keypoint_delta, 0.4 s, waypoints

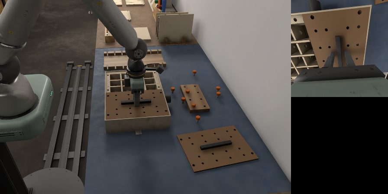R -29 616 789, -1 100 0, 12 0 -99, 34. Base. Camera 1458, 1 60 80, 100 -1 0

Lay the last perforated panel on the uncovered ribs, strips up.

R501493498500500500500500500 B500500500
